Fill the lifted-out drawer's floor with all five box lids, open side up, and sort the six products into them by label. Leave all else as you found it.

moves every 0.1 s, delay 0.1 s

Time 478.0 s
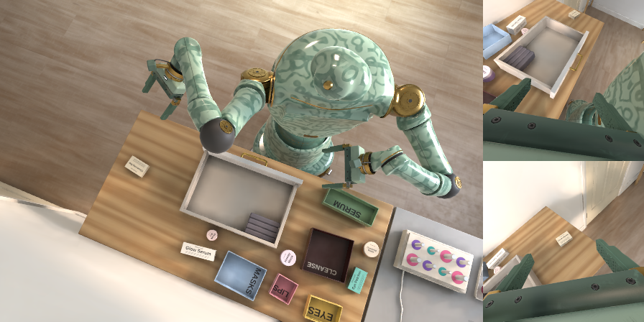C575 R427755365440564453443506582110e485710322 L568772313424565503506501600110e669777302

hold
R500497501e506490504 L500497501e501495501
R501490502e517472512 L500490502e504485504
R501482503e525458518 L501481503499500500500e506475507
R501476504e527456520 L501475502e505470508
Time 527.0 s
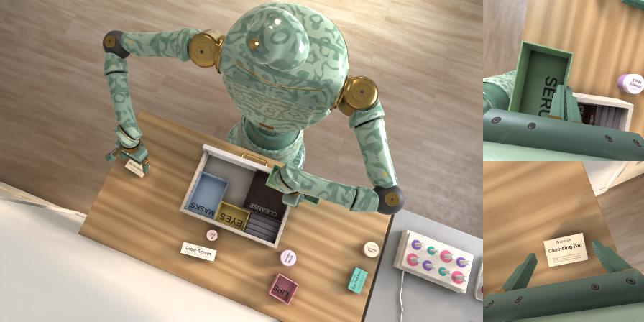C575 R392818331480594473416498555098e397746413 L551800293531594485460499408002e603744285

L451501516500499501500e446500498
L451500515500498501500e446500503
L450500515e449500506
L450501515501499501500e450502510
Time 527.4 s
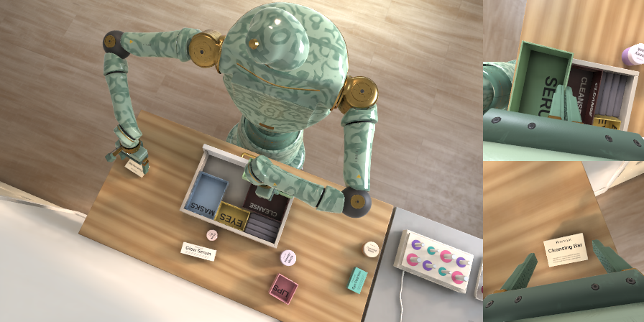C575 R392818331480594473416498555098e397746413 L529800300532594486462499407002e579743283

L450501515500499501500e452503513
L450500515500499501500e453503517
L451500515500499501500e455503520
L458501513500499502500e464504519
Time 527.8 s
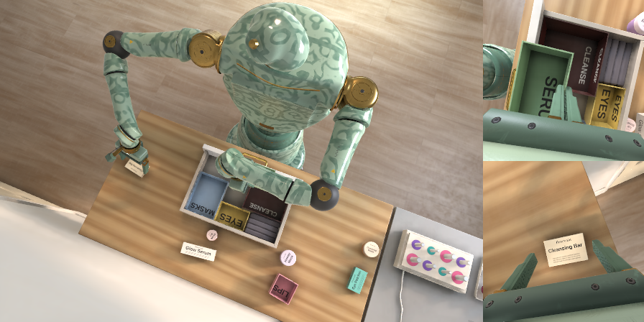C575 R392818331480594473416498554098e397746414 L510800305533594487464500407002e557743289

L467501510e473504517
L482500506
L495500502
L500500499
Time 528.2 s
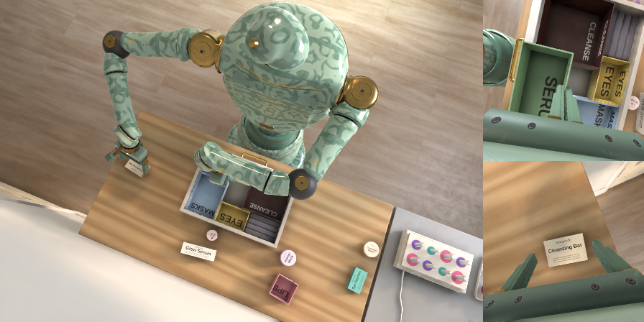C575 R392818331480594473416498555098e397745413 L493801311532594487465499406002e544744296

hold
hold
L500502499501499500500
L500506498
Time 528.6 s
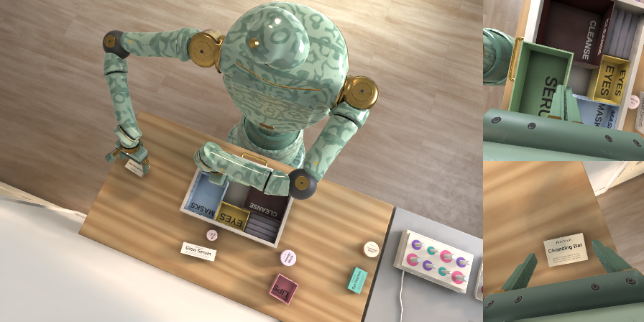C575 R392818331480594473416498554098e397746413 L493801310531594488465499406002e544744296

L500511498
L500515500
L500516502
L500516504
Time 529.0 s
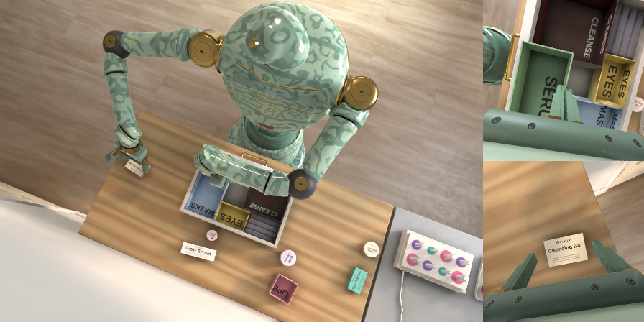C575 R392818331480594473416498554098e397746413 L493805309532594489466500406002e545748297

L500516503
L500516501
L500516500e501517504
L500516501
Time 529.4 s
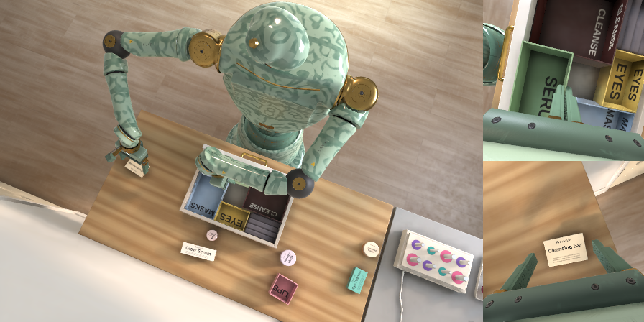C575 R392818331480594473416498554098e397745414 L493813310532594489466500406002e544754298

L500516500
L500515500
L500511500
L500507500
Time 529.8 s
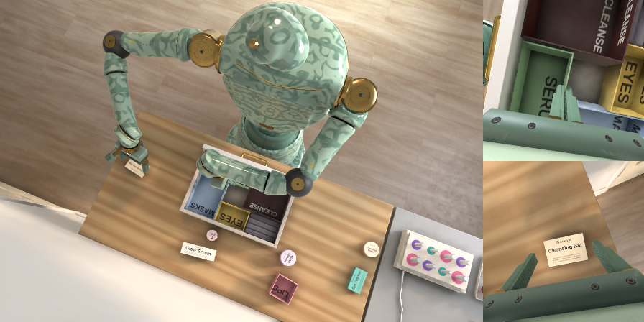C575 R392818331480594473416498554098e397746414 L493820310532594489466500406002e545760300

hold
hold
L501500500
hold
L501500500500500500513
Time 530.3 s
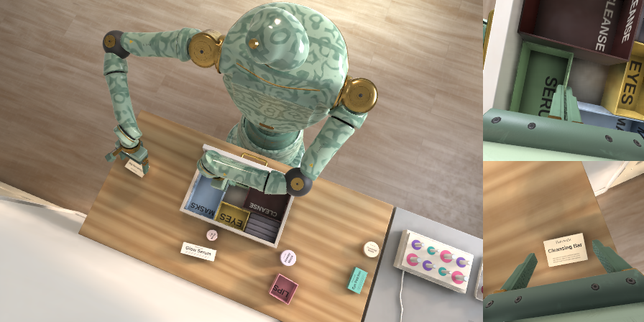C575 R392818331480594473416498555098e397746414 L493822310532594488466500406002e545762301

hold
hold
hold
L500497501
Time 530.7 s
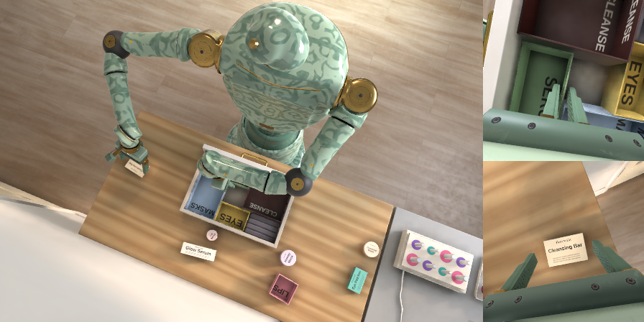C575 R392818331480594473416498554098e397746414 L493822310532594488466500406015e545762301

L500486500
L501472498500501500500
L505462490499505500500
L510459481499510499500e510472485
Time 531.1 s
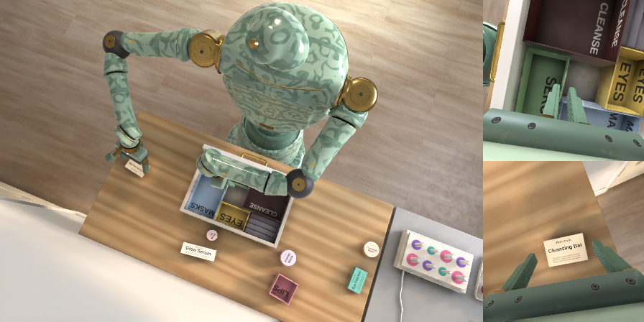C575 R392818331480594473416498554098e397746414 L493816310532594488465500406015e545757299

L515469470498514498500e518483485
L518482462497517499520e525491484
L519494460497518499500e527498486
L518500461497519498500e527502488
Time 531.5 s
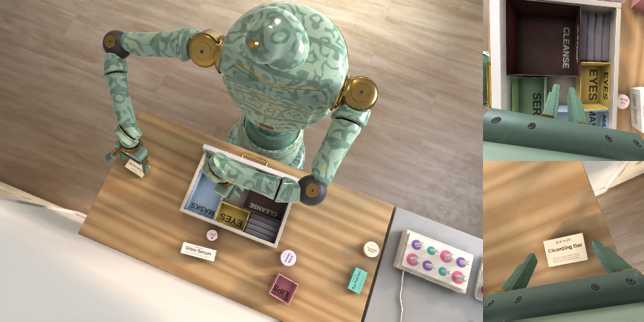C575 R392819331480594473416498554098e397746414 L499802296528593478444497417029e552749292

L517502462496519498500
L517503464496518499500
L516503465497518499500
L516503466497518499500
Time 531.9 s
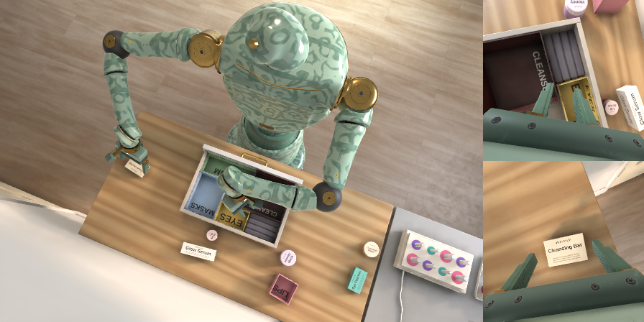C575 R392818331480594473416498554098e397746414 L507804279523591466423495436035e564752288

L515503467496518499500
L514503467496519499500
L514502467496519499500
L515502467496518499500
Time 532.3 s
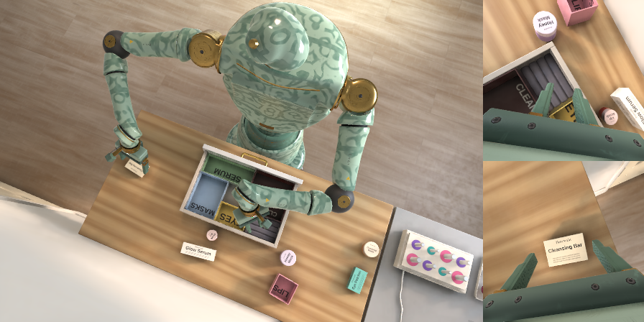C575 R392818331480594473416498554098e397746414 L513805266515590458410494456035e576762288

L514502468496518500500e527514505
L514503468497519500500e526512505
L514503468497519499500
L515503467496519499500
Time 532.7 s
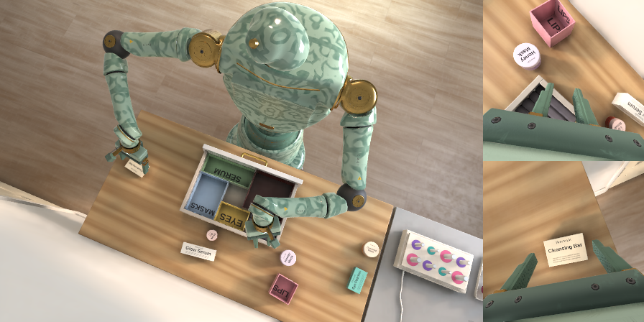C575 R392818331480594473416498554098e397746414 L519806252503587451402494483035e588768290

L515502467496519499500
L515503467497519499500
L515503465497518500500
L516503464497518500500
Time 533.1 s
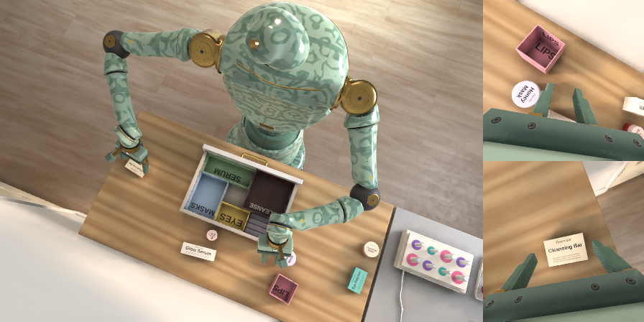C575 R392818331480594473416498554098e397746414 L527808235489585448401496514035e599767290

L517503462497519499500
L518503462496518499500
L517503464497516500500
L514502469498513500500
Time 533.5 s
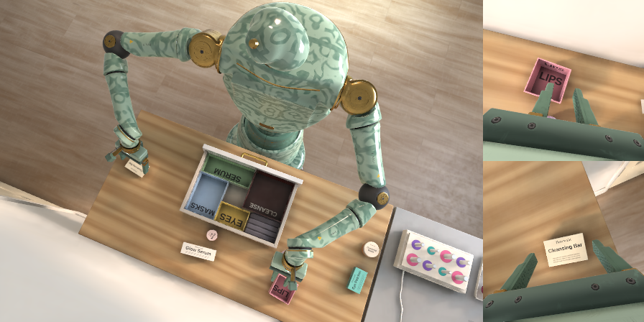C575 R392818331480594473416498554098e397746414 L535809219477583449408500540035e605764291

L508501482499507500500
L502500495
hold
hold
